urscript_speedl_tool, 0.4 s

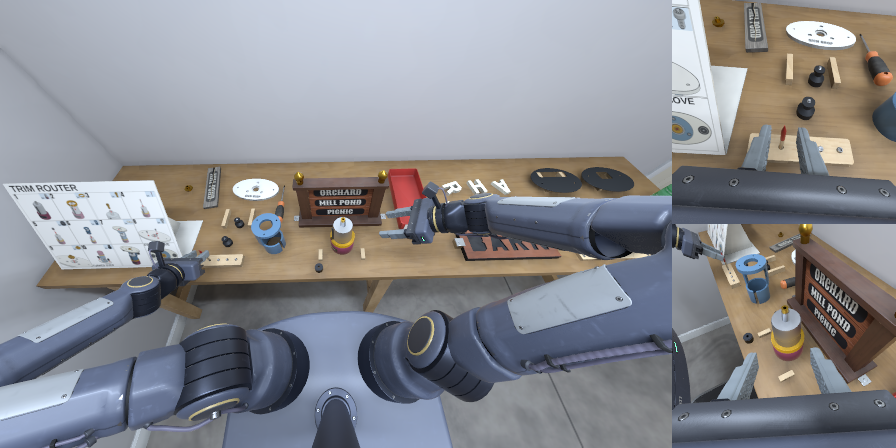R 143 512 340, -73 62 29, 37 0 93, 60. L -433 646 313, -1 64 77, 100 0 1, 29. Base. Head -3 56. Camera 729, 0 83 55, 100 0 0

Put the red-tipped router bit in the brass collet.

speedl(in_tool([0.000, 0.000, 0.000, 0.00, 0.00, 0.00]), a=5) # right
rq_move(117) # right
speedl(in_tool([-0.006, 0.003, 0.011, 0.00, 0.00, 0.00]), a=5) # left
rq_move(188) # left
set_base([0.000, 0.000, 0.000])
set_head([0.00, 0.00])
